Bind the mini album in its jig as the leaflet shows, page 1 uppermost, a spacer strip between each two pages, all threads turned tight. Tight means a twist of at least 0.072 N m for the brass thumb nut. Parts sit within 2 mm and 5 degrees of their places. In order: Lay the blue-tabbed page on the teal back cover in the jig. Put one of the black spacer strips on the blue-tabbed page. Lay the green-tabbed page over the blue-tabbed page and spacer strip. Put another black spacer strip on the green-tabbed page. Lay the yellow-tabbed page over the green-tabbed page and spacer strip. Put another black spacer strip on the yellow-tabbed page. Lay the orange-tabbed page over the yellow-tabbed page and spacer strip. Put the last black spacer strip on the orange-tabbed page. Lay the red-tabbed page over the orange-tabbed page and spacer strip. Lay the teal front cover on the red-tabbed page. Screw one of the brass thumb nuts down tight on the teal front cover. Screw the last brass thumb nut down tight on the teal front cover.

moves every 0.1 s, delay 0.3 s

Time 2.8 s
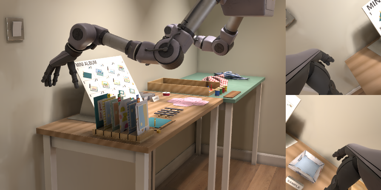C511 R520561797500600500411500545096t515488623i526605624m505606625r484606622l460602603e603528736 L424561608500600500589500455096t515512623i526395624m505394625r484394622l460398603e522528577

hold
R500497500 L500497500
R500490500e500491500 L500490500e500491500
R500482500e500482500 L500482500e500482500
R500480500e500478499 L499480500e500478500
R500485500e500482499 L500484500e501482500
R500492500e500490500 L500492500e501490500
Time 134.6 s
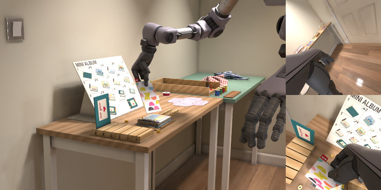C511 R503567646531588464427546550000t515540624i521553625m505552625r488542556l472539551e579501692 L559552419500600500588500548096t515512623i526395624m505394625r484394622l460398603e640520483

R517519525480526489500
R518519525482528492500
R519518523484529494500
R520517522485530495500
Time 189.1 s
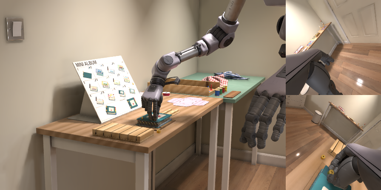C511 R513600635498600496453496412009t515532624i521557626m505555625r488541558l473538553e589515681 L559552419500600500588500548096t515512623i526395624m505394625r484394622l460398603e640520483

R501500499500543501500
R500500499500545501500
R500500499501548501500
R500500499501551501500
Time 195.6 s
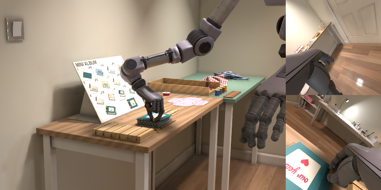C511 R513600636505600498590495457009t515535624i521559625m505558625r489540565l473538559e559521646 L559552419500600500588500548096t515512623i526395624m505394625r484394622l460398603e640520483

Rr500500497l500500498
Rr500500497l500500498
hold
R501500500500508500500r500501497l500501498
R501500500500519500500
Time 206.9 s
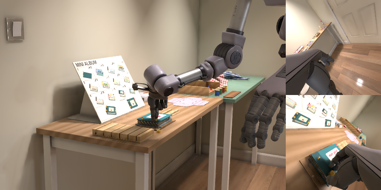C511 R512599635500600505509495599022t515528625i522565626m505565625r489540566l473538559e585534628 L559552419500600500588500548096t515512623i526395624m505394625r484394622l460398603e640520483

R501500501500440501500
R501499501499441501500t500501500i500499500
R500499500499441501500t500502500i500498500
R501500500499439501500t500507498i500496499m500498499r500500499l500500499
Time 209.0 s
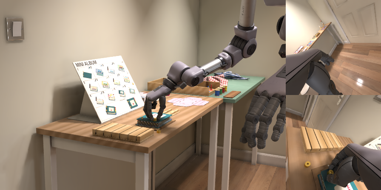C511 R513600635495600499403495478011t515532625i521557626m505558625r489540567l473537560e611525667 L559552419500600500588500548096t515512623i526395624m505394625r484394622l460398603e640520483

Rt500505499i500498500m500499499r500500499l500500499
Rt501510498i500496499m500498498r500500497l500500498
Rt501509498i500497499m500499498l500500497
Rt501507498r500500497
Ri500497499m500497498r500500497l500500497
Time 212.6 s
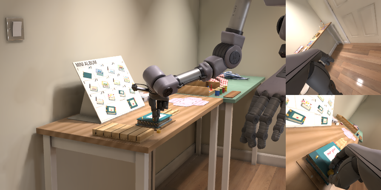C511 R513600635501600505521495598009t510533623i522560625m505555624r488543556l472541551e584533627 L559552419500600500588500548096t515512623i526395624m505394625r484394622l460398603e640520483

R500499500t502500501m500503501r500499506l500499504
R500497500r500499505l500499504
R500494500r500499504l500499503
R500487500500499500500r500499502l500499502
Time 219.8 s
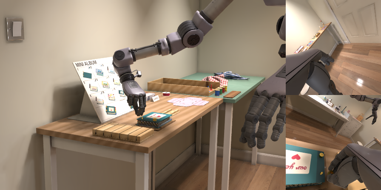C511 R496595639505600499555497417008t514532625i521555625m505555625r488543556l472540551e549513650 L559552419500600500588500548096t515512623i526395624m505394625r484394622l460398603e640520483

hold
hold
R503501501
R507502503
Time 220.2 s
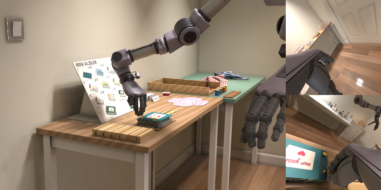C511 R496596641504600496560495420008t514532625i521555625m505555625r488543556l472540551e545510648 L559552419500600500588500548096t515512623i526395624m505394625r484394622l460398603e640520483

R510503505
R510503504
R506504502
R502504501
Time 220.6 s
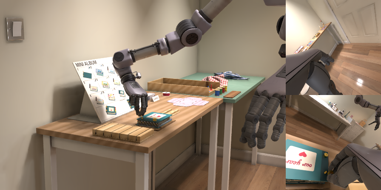C511 R498596641504600496560495420008t514532625i521555625m505555625r488543556l472540551e548512650 L559552419500600500588500548096t515512623i526395624m505394625r484394622l460398603e640520483

R500503500
R500503500
hold
hold
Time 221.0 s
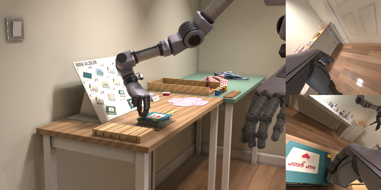C511 R500598642504600496560495420008t514532625i521555625m505555625r488543556l472540551e550513652 L559552419500600500588500548096t515512623i526395624m505394625r484394622l460398603e640520483

hold
R500501500500501501500
R500502500500502501500
R500502500
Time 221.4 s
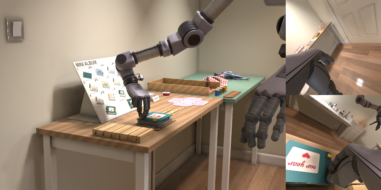C511 R500598642504600496560495420008t514532625i521555625m505555625r488543556l472540551e550513651 L559552419500600500588500548096t515512623i526395624m505394625r484394622l460398603e640520483

R500502500500503500500
R500502500500512500500
R500502500500524500500
R500502500500540501500
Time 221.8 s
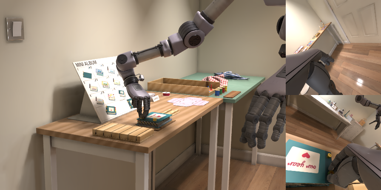C511 R500599642503600496558495419008t514532625i521555625m505555625r488543556l472540551e551514652 L559552419500600500588500548096t515512623i526395624m505394625r484394622l460398603e640520483

R500502499500553501500
R501501499499556501500
R500501499499555501500
R500502499499551501500
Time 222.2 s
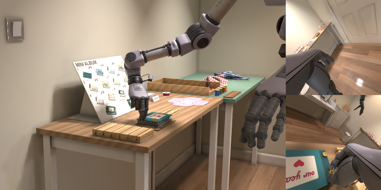C511 R500599642500600497518496402007t515533625i521555626m505555625r488543556l472540551e560516663 L559552419500600500588500548096t515512623i526395624m505394625r484394622l460398603e640520483

R500502499498546501500
R500501499499542501500
R500501499499541501500
R500501499499540502500
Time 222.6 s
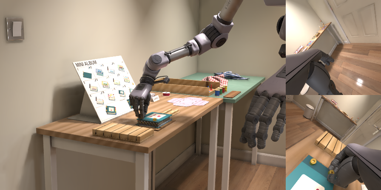C511 R500599642498600497445496417007t514533625i521555625m505555625r488543556l472540551e581515679 L559552419500600500588500548096t515512623i526395624m505394625r484394622l460398603e640520483

R499501499500540501500
R499501499500543501500
R499501499500545501500
R499502499501549501500
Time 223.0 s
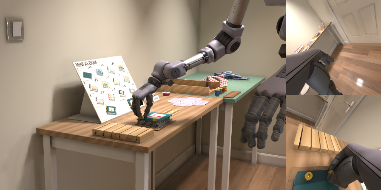C511 R499599642496600498408495462007t514533625i521555625m505555625r488543556l472540551e595521674 L559552419500600500588500548096t515512623i526395624m505394625r484394622l460398603e640520483

R499502500501555500500
R499501500501559500500
R499501500501559501500
R499501500501561501500
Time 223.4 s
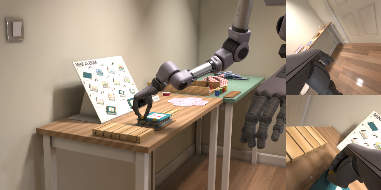C511 R499599642495600501404495529007t514532625i521554625m505555625r488543556l472540551e600529660 L559552419500600500588500548096t515512623i526395624m505394625r484394622l460398603e640520483

R499501500500561500500
R499501500500561499500t504511497m500494497
R500501500500560499500
R500501500501560499500
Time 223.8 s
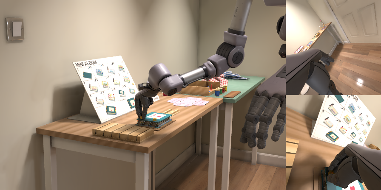C511 R499599642497600504461495592007t513532625i521554625m505555625r488543556l472540551e590534640 L559552419500600500588500548096t515512623i526395624m505394625r484394622l460398603e640520483

R500501500501559499500
R500500500500555499500t501506499i500497499m500497499
R500500500500542499500t499500500i500499500m500499500
Rt499499500i500500499m500501500
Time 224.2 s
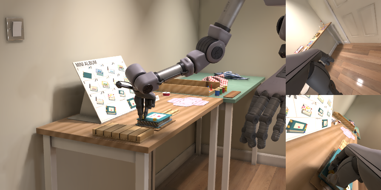C511 R499600643501600505545495589007t515533625i521555625m505555625r488543556l472540551e567528628 L559552419500600500588500548096t515512623i526395624m505394625r484394622l460398603e640520483

R499499498500494500500t500499500i500501500
R500500498500469500500t501499500m500500499
R500500498500452500500t501498500i500501500m500500499
R500499498500443500500t500495500i500503500m500504500
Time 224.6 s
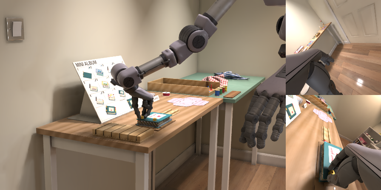C511 R499599643504600503580495560010t513532625i521556625m505557626r488543556l472540551e549517624 L559552419500600500588500548096t515512623i526395624m505394625r484394622l460398603e640520483

R500499499500440500500t500495500i501509499m500509500r500498504l500499504
R500499499500440501500t501498500i501509499m500509500r500497506l501498505
R501500499500440501500t501501500i501506500m500505500r500498508l501498506
R501500500501440501500i500501500m500501500l500499505
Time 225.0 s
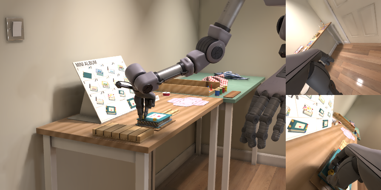C511 R499599642501600505523495597016t514529625i522559626m505560625r488543556l472540551e567528627 L559552419500600500588500548096t515512623i526395624m505394625r484394622l460398603e640520483

R501500500500440501500m500498500r500500504
R501499500500439501500l500500502
R501499501500439501500i500499500m500499500l500500501
R501499501500442501500r500500501
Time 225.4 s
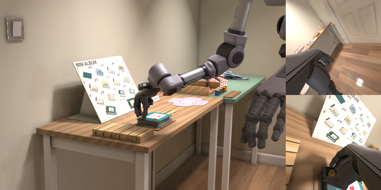C511 R499599642497600504440495580023t515528625i522566625m505566625r489540564l473538558e590534640 L559552419500600500588500548096t515512623i526395624m505394625r484394622l460398603e640520483

R501499501499448500500
R500499501499453500500
R500499501499456501500
R500499501499458500500
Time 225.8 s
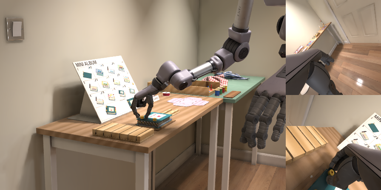C511 R500599642495600502400495507021t515529625i522565625m505565625r489540566l473538559e601529660 L559552419500600500588500548096t515512623i526395624m505394625r484394622l460398603e640520483

R500499501499460500500
R499499500499460500500
R500499501500459499500
R499498500500457499500
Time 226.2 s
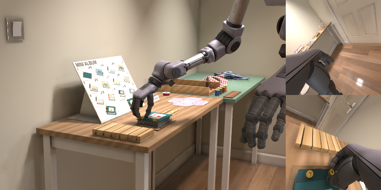C511 R500599642495600498415495447021t515529625i522565625m505565625r489540566l473538559e595521675 L559552419500600500588500548096t515512623i526395624m505394625r484394622l460398603e640520483

R499499500499452499500
R499499500499445499500t500502500m500499500
R498499501499441499500t500504499
R498500500500441499500t501508498i500497500m500497499r500500498l500500499
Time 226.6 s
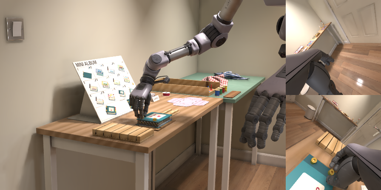C511 R500599642497600497462496408021t515529625i522565625m505565625r489540566l473538559e581515679 L559552419500600500588500548096t515512623i526395624m505394625r484394622l460398603e640520483

R499500499500450499500t500503500i500498500m500497500r500501500l500500501
R500500498500460498500t500503500i500496500m500495500r500500501
R501499499501475498500t500496500i500496500r500500501l500500501
Rt500496500i500496500m500495500
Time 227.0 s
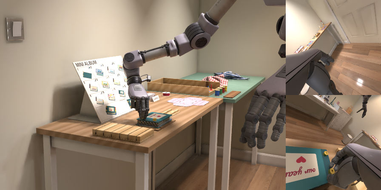C511 R499600643500600495542496409015t515534624i522564625m505563625r489540565l473538559e559515661 L559552419500600500588500548096t515512623i526395624m505394625r484394622l460398603e640520483

R502500500501498499500i500495500m500495500
Ri500495500m500495500
Rt500499501i500497500m500501500
Rt500503500i500499499m500499499l500500499
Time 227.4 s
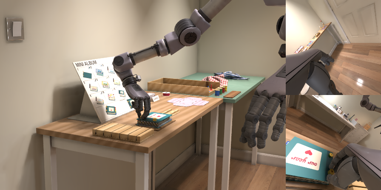C511 R500599643503600496566495425013t515531624i522560625m505558625r489540566l473538560e546511647 L559552419500600500588500548096t515512623i526395624m505394625r484394622l460398603e640520483

R499500501500501500500t500508498i500497498m500497498r500500497l500500497
R499501501500512500500t501510497i500496498m500495498
R500500501500526501500t501508498i500495499m500495498r500500497
R501500502500541501500i499494498r500500497l500500498
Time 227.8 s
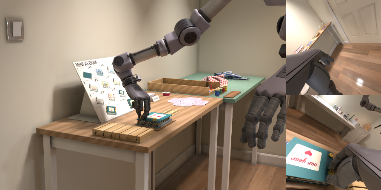C511 R500599642503600496566495425011t515531624i521558625m505557625r489540566l473538559e546511646 L559552419500600500588500548096t515512623i526395624m505394625r484394622l460398603e640520483

R501500501499553500500i499493498m500495498r500500497l500500498
R501500500499558500500l500500498
R502500500499559501500t501507498r500500497l500500498
R502500500499554501500t501508498l500500498
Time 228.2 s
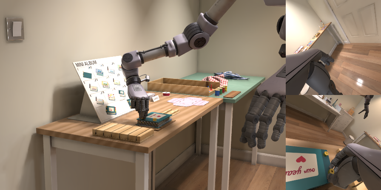C511 R499600642501600496527496404008t515534624i521558625m505555625r489540562l473538556e557515659 L559552419500600500588500548096t515512623i526395624m505394625r484394622l460398603e640520483

R502500500499547501500
R501500499499543501500r500501498l500501498
R501500499499541502500
R500500499499541502500
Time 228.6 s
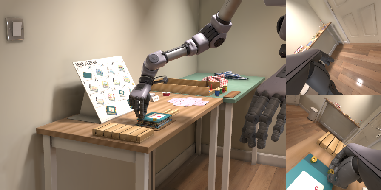C511 R500600642498600497450496413008t515533624i521558625m505555625r489540559l473538554e579515678 L559552419500600500588500548096t515512623i526395624m505394625r484394622l460398603e640520483

R500500498500540501500r500501499l500501499
R500500498500542501500
R500500498500543501500
R499500499501546501500r500501499l500501499
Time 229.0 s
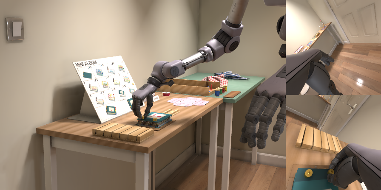C511 R500600642496600498410495457008t515533624i521558625m505555625r488541557l473539552e594520676 L559552419500600500588500548096t515512623i526395624m505394625r484394622l460398603e640520483

R499501499501552500500
R499500499501557501500
R499500499501559501500
R498500499501559500500
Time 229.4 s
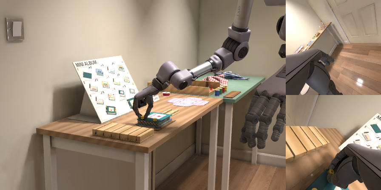C511 R500600642495600501402495521008t515533624i521557625m505555625r488542556l472540551e601528662 L559552419500600500588500548096t515512623i526395624m505394625r484394622l460398603e640520483

R498500499501560500500
R499500499501561500500
R499500500500560499500t503510498
R499500500500561499500
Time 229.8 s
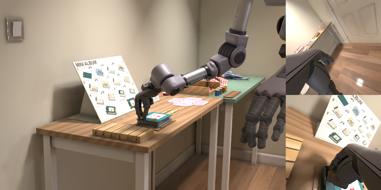C511 R499600642497600504451495587008t514533624i521557625m505555625r488543556l472540551e592533642 L559552419500600500588500548096t515512623i526395624m505394625r484394622l460398603e640520483

R499500500500559499500
R499499500500556499500t502506498i500497499m500497499
R499499500500548499500t500501500i500499500m500499500
R499499500500532499500t500499500i500501500m500500499
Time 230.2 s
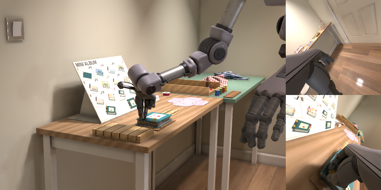C511 R499600642500600504536496593007t515533624i521556625m505555625r488543556l472540551e570529628 L559552419500600500588500548096t515512623i526395624m505394625r484394622l460398603e640520483

R500498500500502499500t500499500m500500499
R500498499500475499500t500498500i500501500m500500499
R500499499500455500500t500498500i500501500
R499499499500445500500t500496500i500504500m500503500
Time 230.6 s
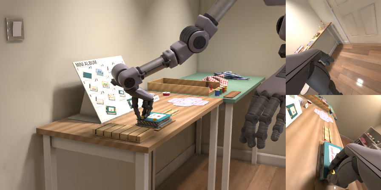C511 R499600643503600503580495559010t514533625i521557625m505557625r488543556l472540551e550517624 L559552419500600500588500548096t515512623i526395624m505394625r484394622l460398603e640520483

R501499499501441500500t500496500i501506500m500507500r500499504l500499503
R500499499501440501500t500498500m500508500r500499505l500499504
R501500500500441501500m500505500r500499506l500499504
R502501500500441500500r500499506l500499505
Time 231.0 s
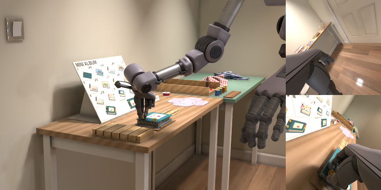C511 R499599642501600505525495597015t514530624i522560625m505559625r488543556l472540551e566527627 L559552419500600500588500548096t515512623i526395624m505394625r484394622l460398603e640520483

R501501500500441500500m500499500r500499505
R501500500500439501500r500499504l500499504
R501500501499441501500
R501500501499442500500
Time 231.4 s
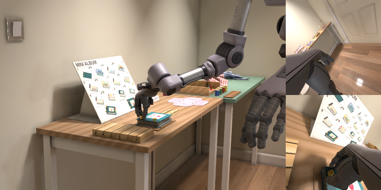C511 R499599642498600505443495582022t514528624i522565625m505566625r489541563l473539556e589534639 L559552419500600500588500548096t515512623i526395624m505394625r484394622l460398603e640520483

R500499501499447500500
R500499501498453500500
R500500501498456500500
R499500502499460500500
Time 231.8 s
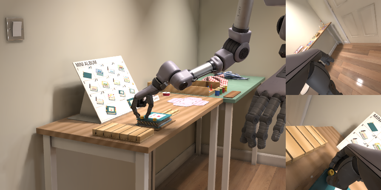C511 R500599642495600502401495510022t514528624i522565625m505565625r489540566l473538559e601529660 L559552419500600500588500548096t515512623i526395624m505394625r484394622l460398603e640520483

R500501502499460500500
R499500501499460499500
R499500501499460499500
R499499501499459499500
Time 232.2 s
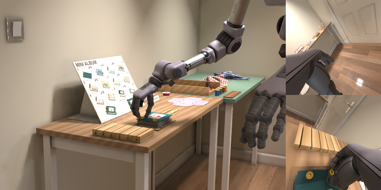C511 R500599642495600499414495449022t514528624i522565625m505565625r489540566l473538559e596521674 L559552419500600500588500548096t515512623i526395624m505394625r484394622l460398603e640520483

R499499501499454498500
R498498500499447498500t501501500i500499500
R497498500499442499500t501504499m500499499
R498500500500441498500t500501500m500499500
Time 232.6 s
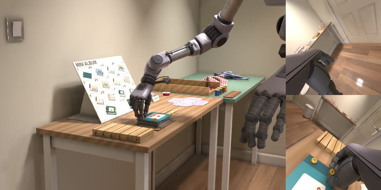C511 R500599642497600497459496409022t514528624i522565625m505565625r489540566l473538559e582515680 L559552419500600500588500548096t515512623i526395624m505394625r484394622l460398603e640520483

R499500499500447498500t500503500i500496500m500496500
R499499497500458498500t500503501i500495500
R502500499500474498500t500504500i500495500m500495500
R502499498500489498500t500504500i500499500m500495500
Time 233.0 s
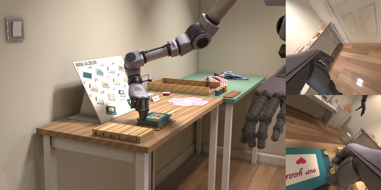C511 R499600643500600496540496408018t515530624i522564625m505564625r489540566l473538559e560515663 L559552419500600500588500548096t515512623i526395624m505394625r484394622l460398603e640520483

Rt500506499m500495500
Rt500501500m500495500
R500500499t500504499i500497499m500499499
Rt501508498i500494499m500497498r500500498l500500498
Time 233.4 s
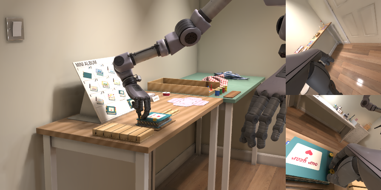C511 R500599643502600496567495426011t515533625i522560626m505558625r489540566l473538559e546511647 L559552419500600500588500548096t515512623i526395624m505394625r484394622l460398603e640520483

R500500500500505499500t501511497r500500497
R500501500500518500500t501508498l500500497
R500501501500532501500r500500497
R501501501500545501500t501508498i500494498m500497499r500500497l500500498
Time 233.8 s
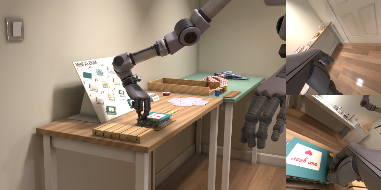C511 R500599642503600496566495425009t515534625i521559625m505557625r489540565l473538559e546511646 L559552419500600500588500548096t515512623i526395624m505394625r484394622l460398603e640520483

R501501500499555500500t501509497l500500498
R502500499499559500500t501510497i499493497m500496498r500500497l500500498
R502501499499558501500l500500498
R501501499499552501500r500501497l500501498
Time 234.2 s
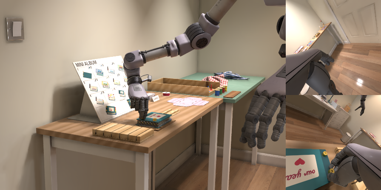C511 R499600643501600497519497402008t515535624i522559626m505557625r489540561l473538556e559515662 L559552419500600500588500548096t515512623i526395624m505394625r484394622l460398603e640520483

R501500499499544501500l500501498
R500500499499542502500
R500500499499541502500r500501498l500501498
R500500499499539502500
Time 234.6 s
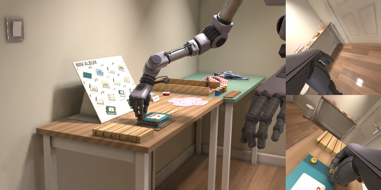C511 R500600642498600497444497417008t514535624i522559625m505557625r488541558l473538553e581515679 L559552419500600500588500548096t515512623i526395624m505394625r484394622l460398603e640520483

R499500498500540501500
R499500498501542501500
R499500499501543501500
R499500499500548501500
